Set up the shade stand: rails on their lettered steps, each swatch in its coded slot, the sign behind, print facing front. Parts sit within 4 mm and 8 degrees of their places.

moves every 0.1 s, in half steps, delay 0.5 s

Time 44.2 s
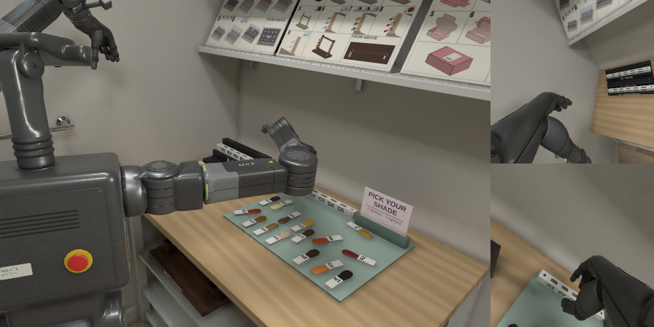C523 R558631543512599509578485561021t515522624i515572625m506544574r490540566l479539560e532588444 L393535525501600508479508403096t515512623i521394624m504394625r487393622l472396602e345535450

R504514501
hold
hold
hold
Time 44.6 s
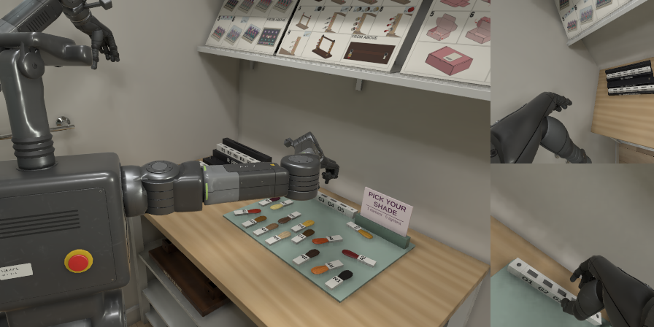C523 R575642537510599507578487561021t515522624i515572625m506544574r490540566l479539560e532589441 L394535525501600508479508403096t515512623i521394624m504394625r487393622l472396602e345535450

hold
hold
R497498500
hold
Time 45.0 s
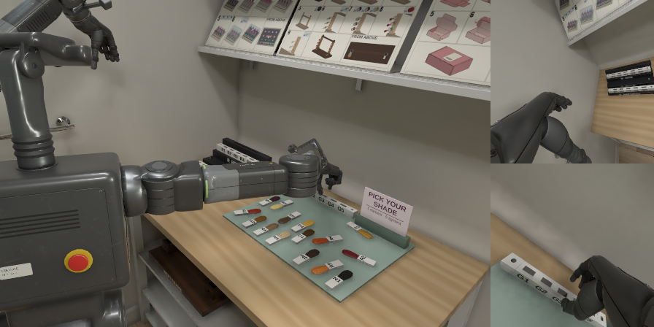C523 R578647538510599507578488561021t515522624i515572625m506544574r490540566l479539560e532589443 L393535525501600508479508403096t515512623i521394624m504394625r487393622l472396602e345535450

R496498499
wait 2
R499496499
R499504499
R497518500501500501500
